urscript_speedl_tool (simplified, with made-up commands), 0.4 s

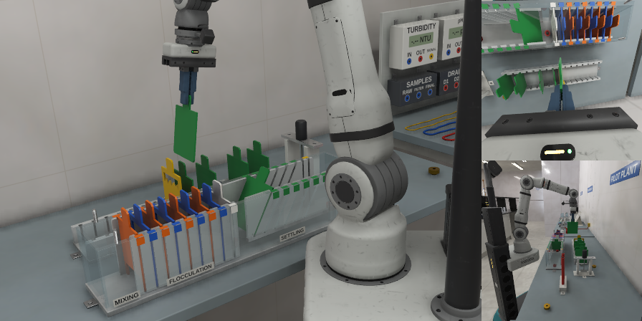R -141 299 1229, -15 98 -9, -82 -17 -54, 3. Base. Camera 1422, -2 35 94, 100 7 0

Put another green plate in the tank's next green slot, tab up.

speedl(in_tool([0.132, -0.194, -0.020, -0.34, 0.01, 0.00]), a=5)
rq_move(255)
set_base([0.000, 0.000, 0.000])
